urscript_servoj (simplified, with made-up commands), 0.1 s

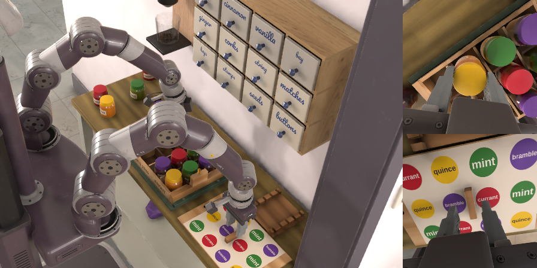R joints 31 19 25 97 1 39 -32, 391 -388 58, 1 1 -100, 0 -100 -1, 36. L joints -23 18 24 90 8 36 -29, 475 -6 105, 17 -16 -97, -71 -70 0, 47. Torso joints 550. Base. Camera -298 -1073 1357, 45 56 -70, 81 -59 4
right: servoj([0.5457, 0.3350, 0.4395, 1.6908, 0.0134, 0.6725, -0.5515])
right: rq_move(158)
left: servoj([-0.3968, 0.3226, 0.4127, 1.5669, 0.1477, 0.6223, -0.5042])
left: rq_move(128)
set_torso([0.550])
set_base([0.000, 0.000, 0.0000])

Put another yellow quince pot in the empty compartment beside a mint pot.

left: servoj([-0.3981, 0.3477, 0.4392, 1.5695, 0.1599, 0.5675, -0.5173])
left: rq_move(155)
set_base([0.000, 0.000, -0.0003])
